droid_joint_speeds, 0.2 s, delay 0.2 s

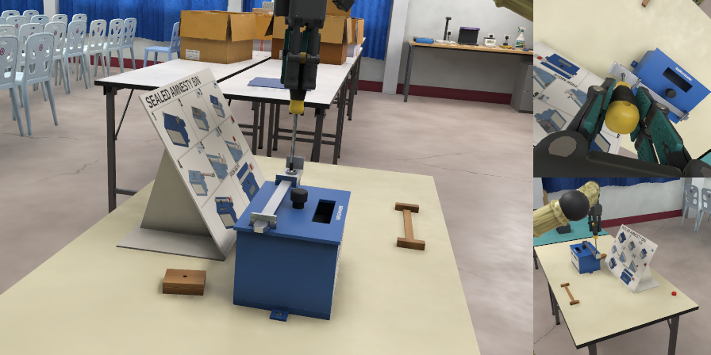R joints 117 28 75 98 -67 -85 -131, 725 -7 304, 1 0 -100, -30 95 0, 31. Torso joints 561. Camera 601 936 425, 16 -94 -30, -98 -19 7

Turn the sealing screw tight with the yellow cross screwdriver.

[0.11, -0.03, -0.16, 0.02, 0.08, 0.11, 1.34, 0.80, 0.002]
